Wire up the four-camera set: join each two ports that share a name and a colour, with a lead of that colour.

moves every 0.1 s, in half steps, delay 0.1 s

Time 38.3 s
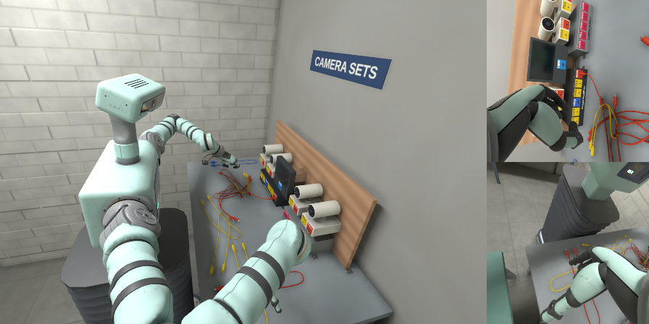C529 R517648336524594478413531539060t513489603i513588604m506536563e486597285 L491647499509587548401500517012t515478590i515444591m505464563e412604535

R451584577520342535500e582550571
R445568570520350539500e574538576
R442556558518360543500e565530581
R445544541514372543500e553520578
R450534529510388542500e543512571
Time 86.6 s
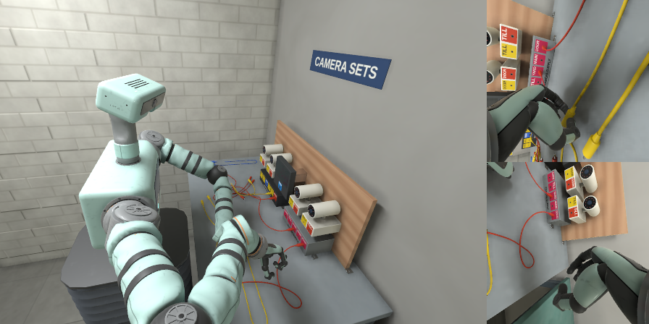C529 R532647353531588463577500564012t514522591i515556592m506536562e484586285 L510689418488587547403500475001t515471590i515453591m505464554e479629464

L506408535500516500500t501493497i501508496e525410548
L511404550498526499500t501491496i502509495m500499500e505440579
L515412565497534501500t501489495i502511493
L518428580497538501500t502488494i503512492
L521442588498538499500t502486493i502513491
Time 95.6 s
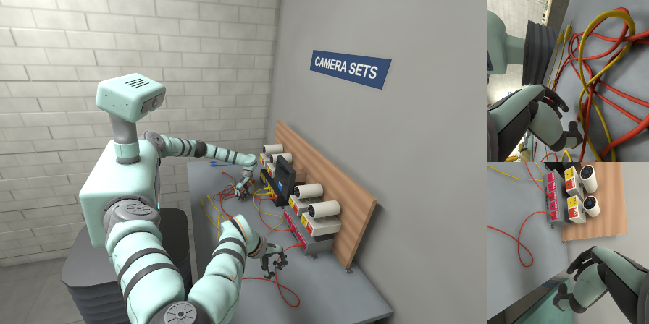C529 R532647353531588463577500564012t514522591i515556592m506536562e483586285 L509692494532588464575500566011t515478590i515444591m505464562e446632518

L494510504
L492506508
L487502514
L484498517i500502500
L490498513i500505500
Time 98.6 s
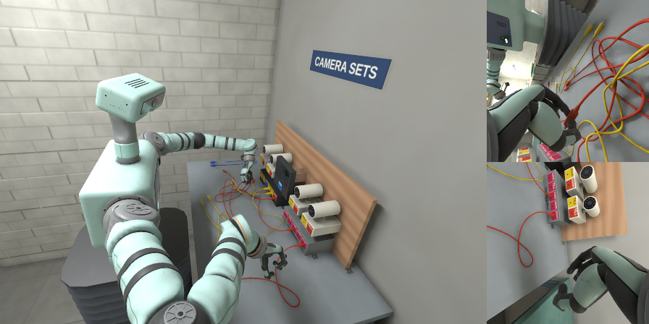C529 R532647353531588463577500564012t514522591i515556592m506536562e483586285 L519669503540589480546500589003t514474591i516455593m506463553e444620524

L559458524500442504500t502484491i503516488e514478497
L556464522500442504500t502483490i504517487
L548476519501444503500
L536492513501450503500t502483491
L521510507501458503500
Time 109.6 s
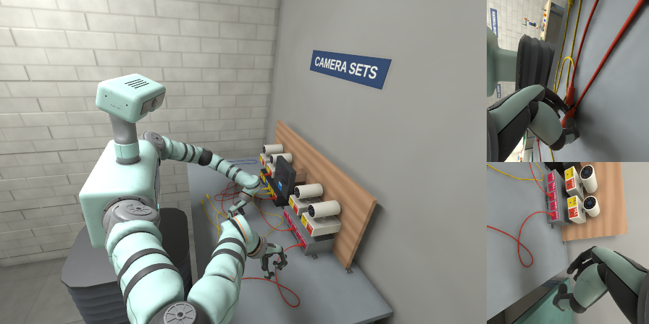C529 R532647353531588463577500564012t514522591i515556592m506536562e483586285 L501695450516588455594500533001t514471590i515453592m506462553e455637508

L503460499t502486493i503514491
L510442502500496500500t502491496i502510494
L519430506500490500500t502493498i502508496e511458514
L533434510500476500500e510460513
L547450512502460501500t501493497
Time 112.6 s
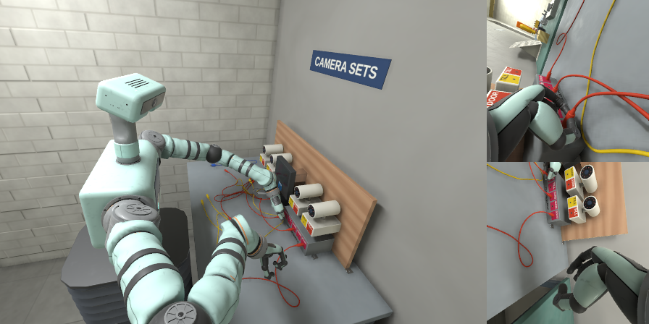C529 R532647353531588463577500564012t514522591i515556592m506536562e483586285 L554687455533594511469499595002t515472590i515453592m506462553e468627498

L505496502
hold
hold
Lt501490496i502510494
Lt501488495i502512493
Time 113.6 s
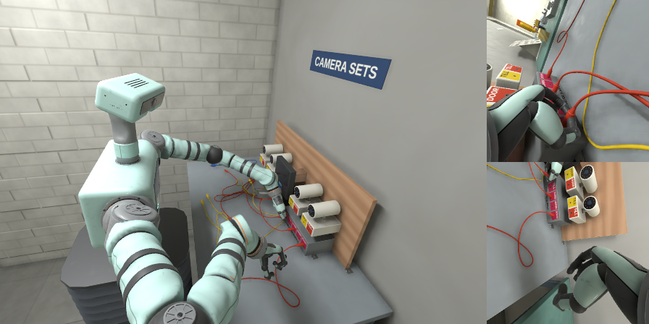C529 R531647353531588463577500564012t514522591i515556592m506536562e483586285 L555687455533594511469500595001t515471590i515453592m506462553e469628496

L512498512
L512496512
L514496513
L513498515
hold
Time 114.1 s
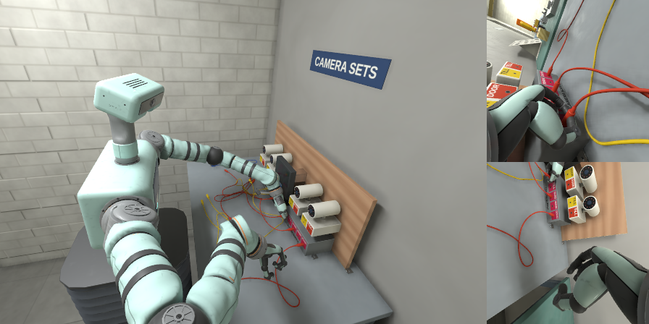C529 R531647353531588463577500564012t514522591i515556592m506536562e484586285 L557687456533594511470500595001t517471589i516452592m506462553e470628494

hold
L510498513
hold
L508498512
L504498506
L501498503500500500500t500488494i502514491
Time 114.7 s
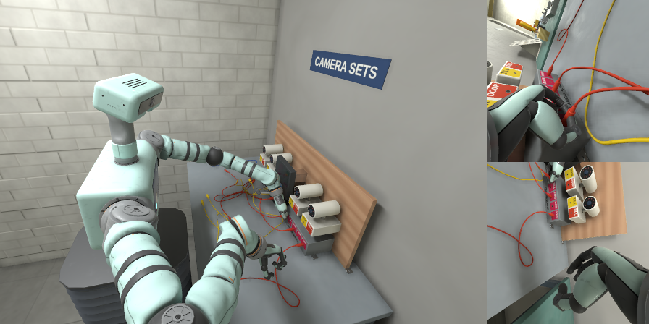C529 R531647353531588463577500564012t514522591i515556592m506536562e484586285 L557687456533594511470500595001t517470589i516452592m506462553e470628494

L500498500t500496498i501505498
L498498499t501500500i500499500
L497498501t501501500
L496496500t500501500i499498500
L482490496t500502500i499498500
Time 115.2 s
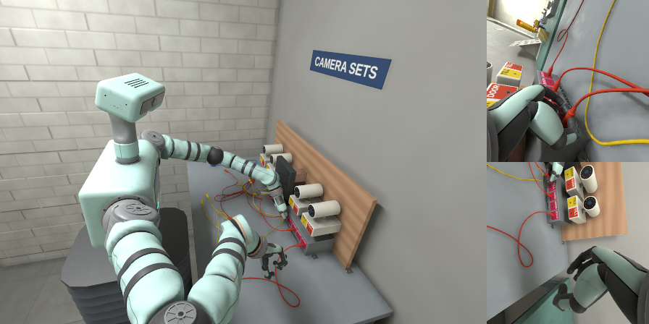C529 R532647353531588463577500564012t514522591i515556592m506536562e484586285 L557687456533594511470500595004t517473589i516451592m506462553e470628495

L466480494t500505500i499493500m500500501e487484536
L444472489t499507501i499492500m500501505e478476549
L428470484t498505501i499494500e470474554
L414470482498496499500t498501501m500500505e464470556
L402470484498492499500i500500499m499500505e459468559
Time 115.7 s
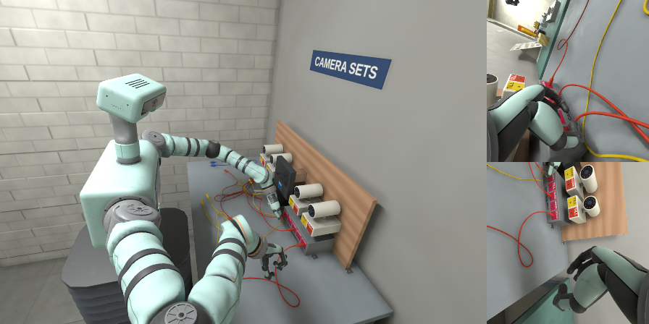C529 R532647353531588463577500564012t514522591i515556592m506536562e483586285 L544681452534594511469500595014t515479590i514443592m506463557e462621509

L403468501500486500500e451472557
L409468524501480498500t500499500m500501504
L427472553501476498500
L443480580501474498500m500500501
L455486594501474498500
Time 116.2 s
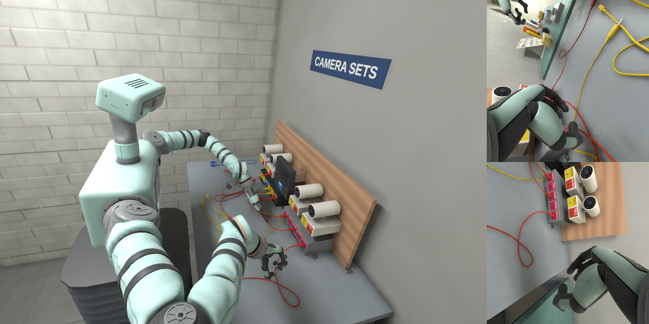C529 R532647353531588463577500564012t514522591i515556592m506536562e483586285 L521674459533593518453500588012t514478590i515443591m505464562e445615525

L460490596501476498500
L465492596503478497500
L466494597503478497500
L468496597503478499500
L470498598503478499500
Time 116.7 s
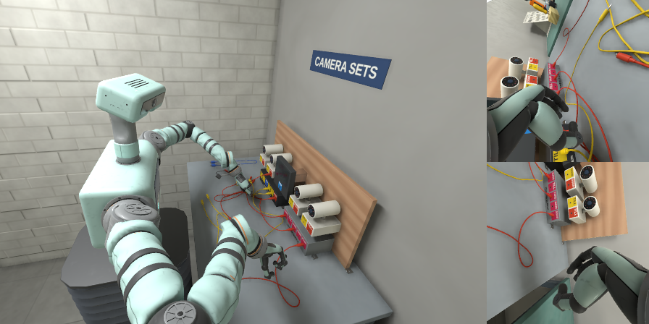C529 R532647353531588463577500564012t514522591i515556592m506536562e483586285 L510672486531591526434500575012t514478590i515443591m505463562e424608533

L474498600503478497500
L476498599503478497500
L478502600503478499500
L481504599503478499500
L485504600503476497500
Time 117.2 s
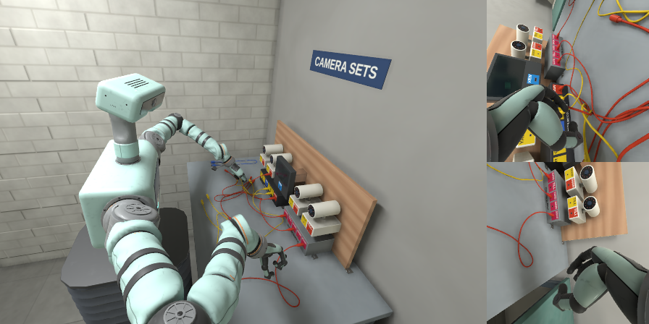C529 R532647353531588463577500564012t514522591i515556592m506536562e483586285 L503673514526590534420500560012t514478590i515443591m505463562e411600535

L489506600505474498500
L494512598505472498500
L506518592505470498500
L538526573505472498500
L569530552503476497500
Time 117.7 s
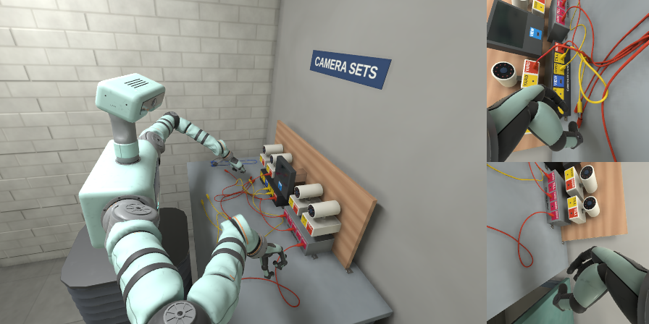C529 R531647353531588463577500564012t514522591i515556592m506536562e484586285 L503677541517589543407500537012t514478590i515443591m505463562e412604535

L575530533503482499500
L566528518504486500500
L550526506
L530522502
L513512499501500498500
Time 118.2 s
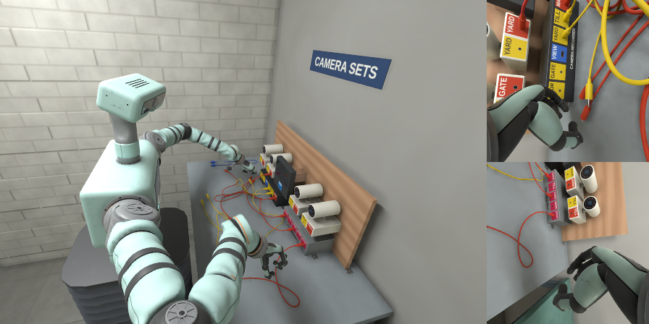C529 R532647353531588463577500564012t514522591i515556592m506536562e483586285 L519686549512588547403500525012t514478590i515443591m505463562e426616532

hold
hold
hold
hold
hold
L500496496
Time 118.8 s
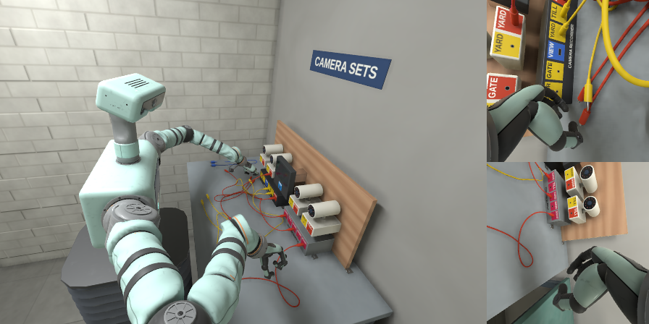C529 R532647353531588463577500564012t514522591i515556592m506536562e483586285 L520688549512588547403500525012t514478590i515443591m505463562e427617531

hold
hold
hold
L498512499
L497524501
L497526501
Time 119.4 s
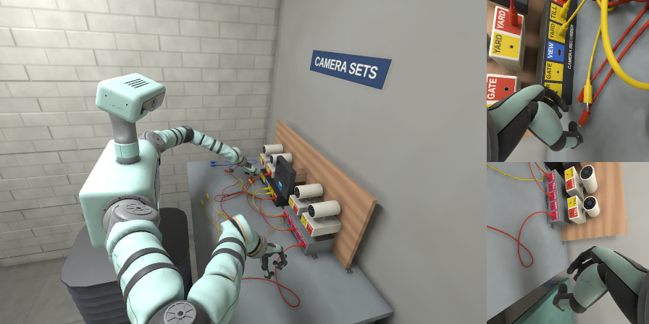C529 R532647353531588463577500564012t514522591i515556592m506536562e483586285 L521690549512588547403500525012t514478590i515443591m505463562e427619531

L498522499t500498500i500502500
L498516499t500495500i500505500
L498510499
Li500505500
Li500505500
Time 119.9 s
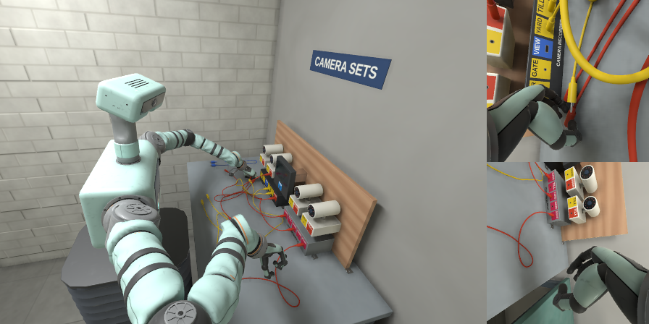C529 R532647353531588463577500564012t514522591i515556592m506536562e483586285 L521695549512588547403500525006t514474590i515447591m505463562e428622530

hold
Lt500498500i500505500
Lt500500499i500502499
Lt501494496i502507496m500500498
Lt502488493i503512492m500500497
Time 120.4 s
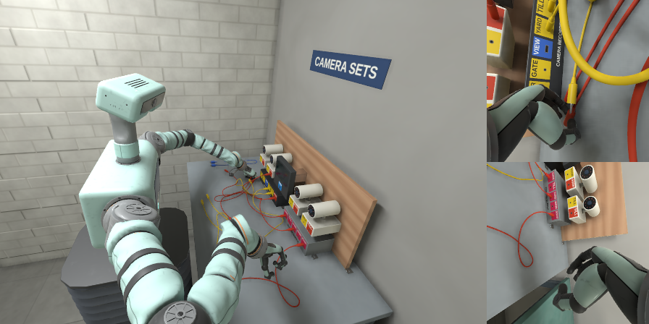C529 R532647353531588463577500564012t514522591i515556592m506536562e483586285 L521695549512588547403500525004t514473591i515451592m505463562e428622530

hold
Lt501492497i502509496m500500497
Lt500494498i501506498
L496494498m500500497
L491482496t501493497i501508496
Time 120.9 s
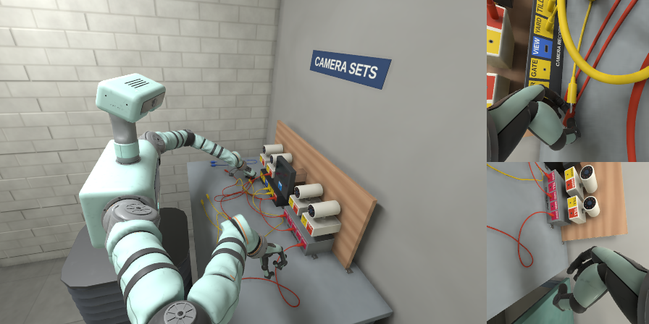C529 R532647353531588463577500564012t514522591i515556592m506536562e483586285 L520695549512588547403500525002t515472590i516452591m505463558e428622530

L485464495t501494498i501507497m500500497
L466450492
L447444486500502500500m500500498
L430444476500506500500t501492496i501508495m500499498e439440519
L424444465499512502500t501491495i502509494
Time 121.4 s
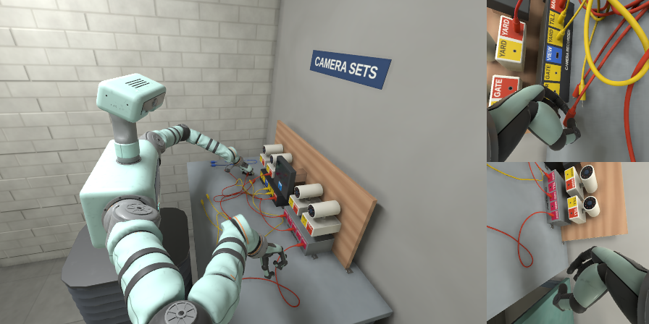C529 R532647353531588463577500564012t514522591i515556592m506536562e483586285 L512684546513587547404500526002t515472590i516452592m505463554e416611534

L441450441497520501500t501489494i502511493
L465460419496526500500t501488494i502512492
L488472407497526503500t502487493i501513491
L503482399497526503500t503486494i500513491
L512488394497524503500t503488495i500512492m500500499
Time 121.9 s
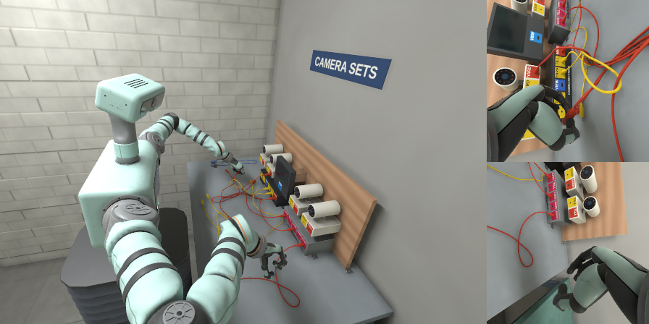C529 R532647353531588463577500564012t514522591i515556592m506536562e484586285 L502674527521588542411500545001t514471589i517453591m505462553e409602535

L513490396497522501500t502493497i501508495
L514492397497522501500t502495498i501506496
L516492398497520501500
L518494399497520501500
L523496399497520501500
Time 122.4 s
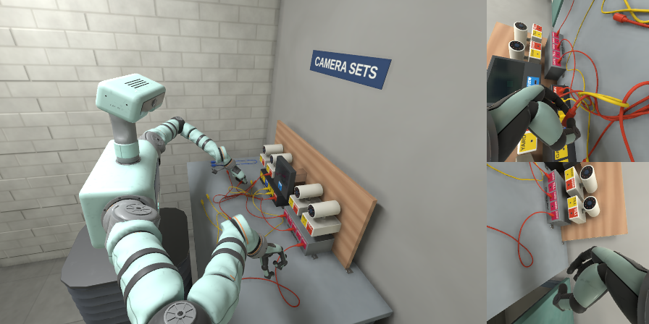C529 R532647353531588463577500564012t514522591i515556592m506536562e483586285 L507672498528589536422500563002t515472590i515452591m505462552e420609534

L523498399497520501500
L524498399497520501500
L526498400497520501500
L528500401497520501500e574524465
L532502403499522502500
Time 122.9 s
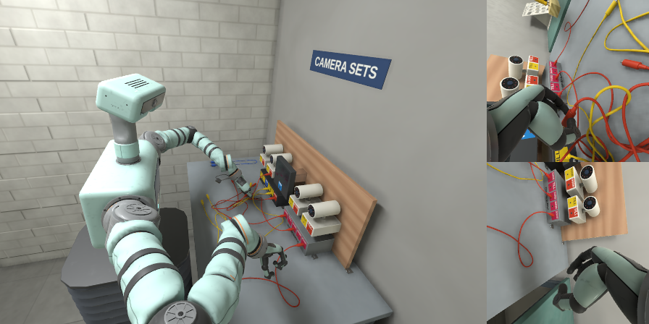C529 R532647353531588463577500564012t514522591i515556592m506536562e483586285 L515673470533590528435500576002t515472590i515452591m505462552e439619527

L533502405499524502500t501494498
L535504406497524501500t501492497i502508495
L539508410497526501500t501490496i502510494
L555512428497526501500t501489495i502511493
L574516451497526501500t502487494i502513492
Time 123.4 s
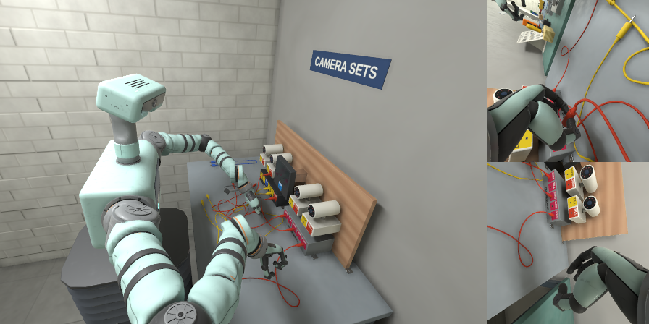C529 R532647353531588463577500564012t514522591i515556592m506536562e483586285 L527675444536591519455499589002t515472589i517452591m505462552e459622512

L584520482497522501500t503486493i502514490
L589522506499518502500
L580524517500514500500
L563526521498510499500i503514491
L545528517
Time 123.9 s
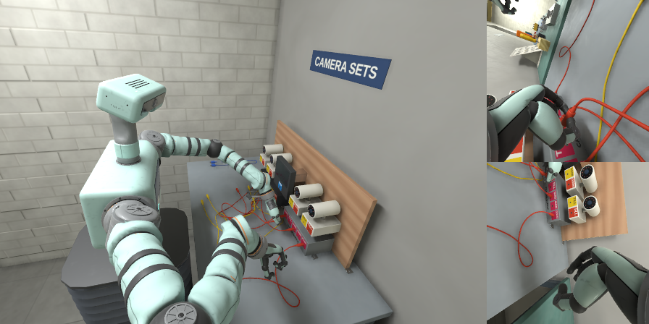C529 R532647353531588463577500564012t514522591i515556592m506536562e483586285 L550682441537592511472499596001t515471589i515452591m505462552e470624497

L527526514
L511514509
hold
L497498503t501491496i502510493
Lt501495499i501506496
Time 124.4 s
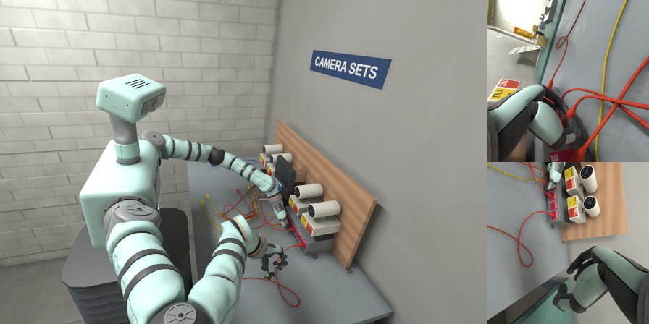C529 R532647353531588463577500564012t514522591i515556592m506536562e483586285 L555687443537592510473500596001t515471589i516453591m505462552e471627493

hold
Lt501495499
L497496503
hold
L497496503
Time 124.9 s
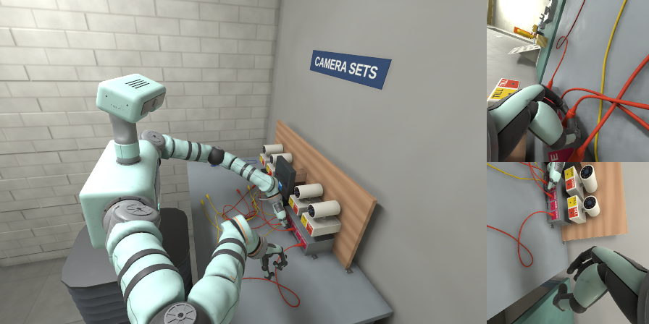C529 R532647353531588463577500564012t514522591i515556592m506536562e483586285 L555687444538592511473500596003t515472590i515452591m505462552e471627494

hold
hold
hold
L505498502500500504500
L512496503499498508500
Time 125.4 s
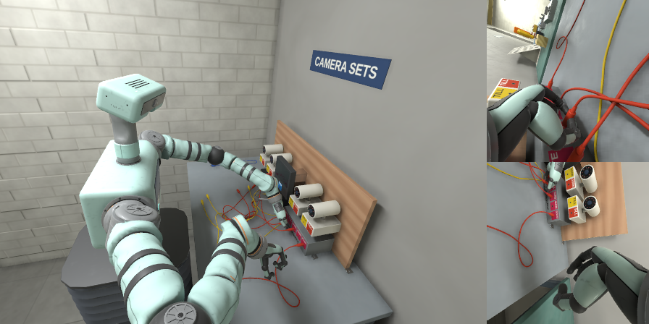C529 R532647353531588463577500564012t514522591i515556592m506536562e483586285 L555687444537592511473500596003t515472590i515452591m505462552e472627493

L511496500497498507500t501493497i501507496
L506496501t501494497i501506496
L505496502t501494498
L505496504
hold
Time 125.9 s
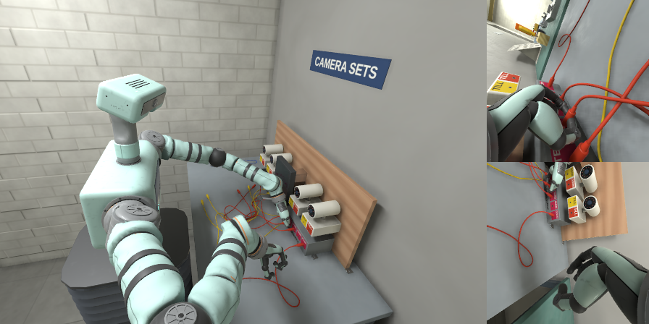C529 R532647353531588463577500564012t514522591i515556592m506536562e483586285 L558687444533594509473500596003t515472590i515452591m505462552e474628489

Lt501493497i502508495
Lt501491496i502509494
Lt501489495i502511493
L499498502t501487494i502513492
L503498503t501485492i502515490
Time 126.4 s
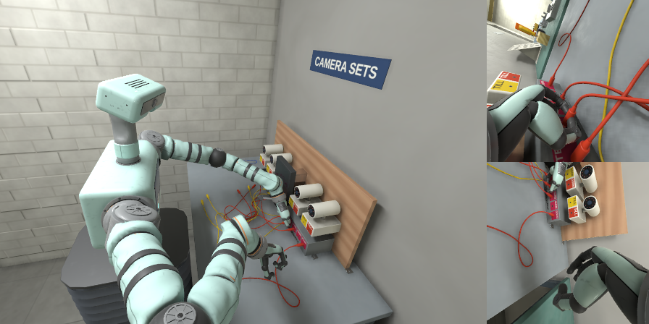C529 R532647353531588463577500564012t514522591i515556592m506536562e483586285 L558687444533594510472500596002t516472590i517452591m505462552e474628489

L507498505i502515490
L508496508t501484493i502516490
L509496508t501485493
L512496512
L512498512
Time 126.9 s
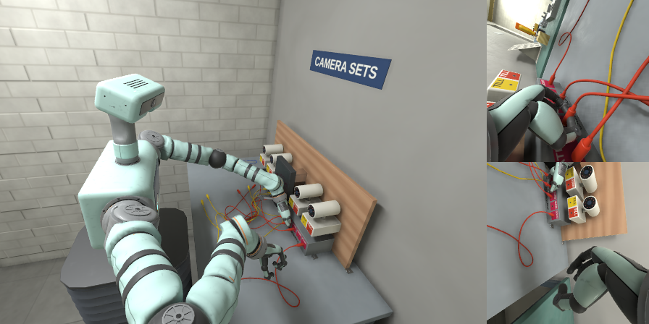C529 R531647353531588463577500564012t514522591i515556592m506536562e483586285 L559687445533594509473500596001t517471589i516452591m505462552e475628486

L512498512
L512498512
hold
L510498511
hold
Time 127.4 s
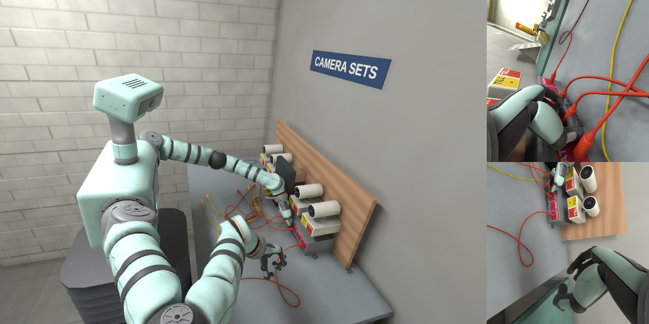C529 R531647353531588463577500564012t514522591i515556592m506536562e484586285 L561687445533594509473500596001t517470589i516452591m505462552e475628484

hold
L506498507500500500500
L501498503t500488494i502513492
L499498502500500500500t500496498i500505498
L499496502t500501500i500499500
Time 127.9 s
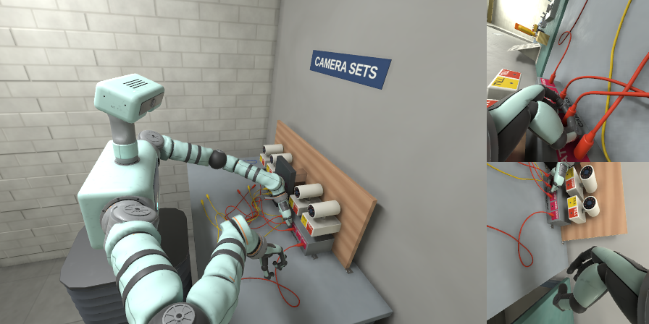C529 R532647353531588463577500564012t514522591i515556592m506536562e484586285 L560687445534594509474500597001t517471589i516452591m505462552e475628486

L499496502
L496496500t500501500i500498500
L484488497t500502500i500498500
L466478494t500505500i500493500m500500502
L444472489t498507501i499493500m500501505
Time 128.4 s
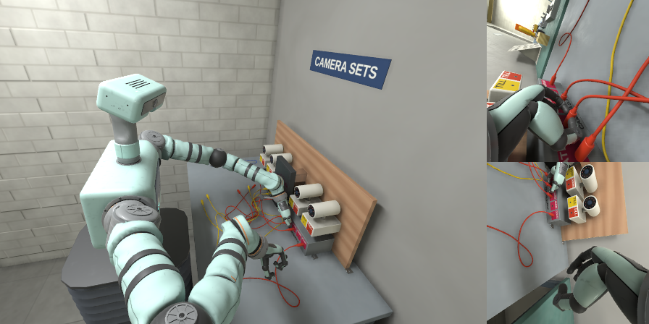C529 R532647353531588463577500564012t514522591i515556592m506536562e483586285 L557685444534594510474500596007t517474589i516449592m505462552e473627491

L428470484500498500500t498504501i499495500
L416470483500494500500t498501501m500500505
L408470481500490500500i499500500m500500505
L411474485500484500500m500500505
L420478493500478500500
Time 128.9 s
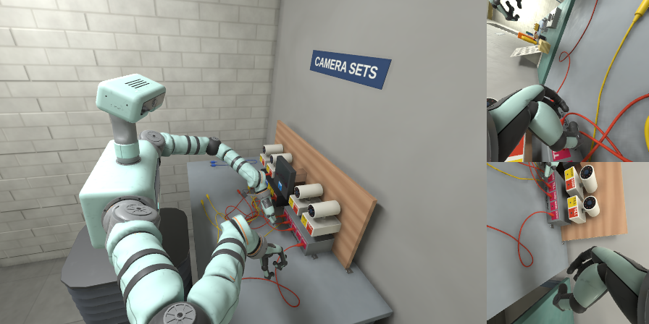C529 R532647353531588463577500564012t514522591i515556592m506536562e483586285 L536678439534593513466499594012t515478591i514444592m505463560e465619507

L432480512500470500500
L444480532501462498500
L449482556502454496500
L449482576502448496500
L450486585502446496500
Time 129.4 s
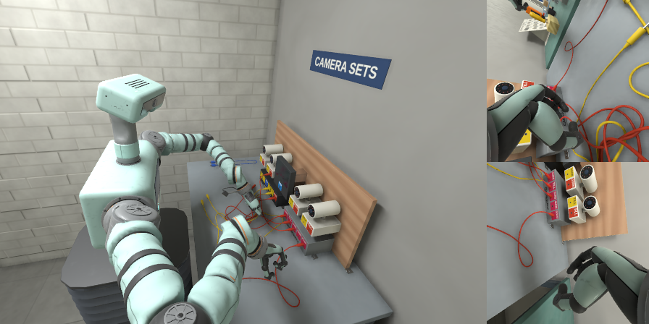C529 R532647353531588463577500564012t514522591i515556592m506536562e483586285 L520673451529592526433500574012t515478590i514444592m505463562e452620518

L454492591503448497500
L460496596503452497500
L465498596504452500500
L468502597504452500500
L472504599504452500500e457484523
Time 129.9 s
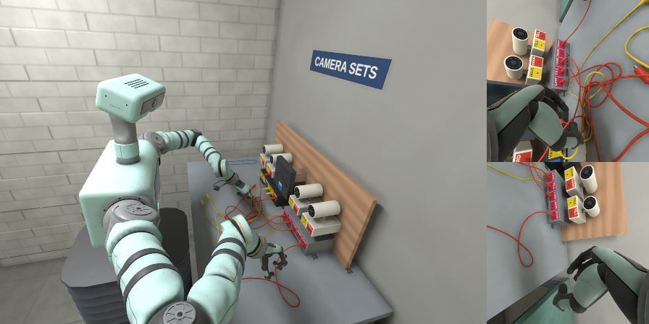C529 R532647353531588463577500564012t514522591i515556592m506536562e483586285 L508672477516591539407501536012t515478590i514444592m505463562e437619528

L476506599504452500500e464484517
L483510599506450501500e470492513
L487516599506446501500e482500505
L489522596506444501500e494508499
L493534576506448501500e505522493
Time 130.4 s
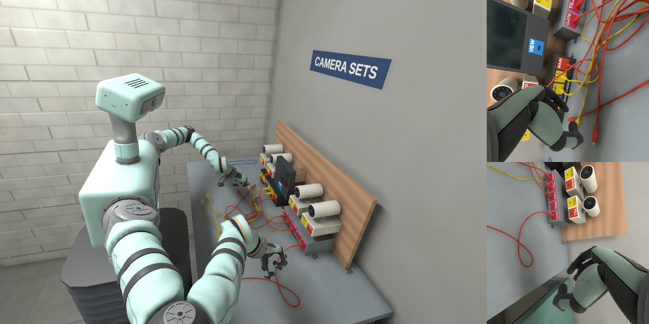C529 R532647353531588463577500564012t514522591i515556592m506536562e483586285 L503676505494589546401500487012t515478590i514444592m505463562e429617531

L496546553504454500500e517534486
L500546530504464502500
L499538513504474502500
L498522504502486501500
hold
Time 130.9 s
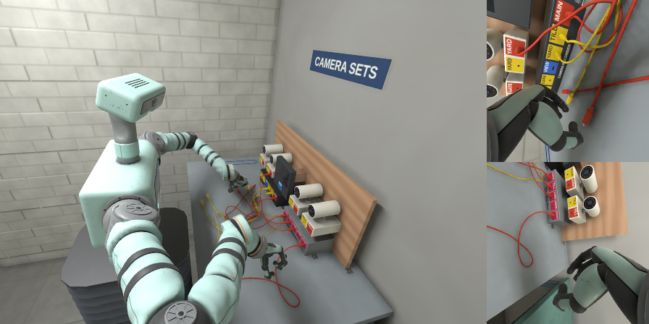C529 R532647353531588463577500564012t514522591i515556592m506536562e483586285 L502687513480587544409500458012t515478590i514444592m505463562e433625527

hold
hold
hold
hold
L501498498
hold
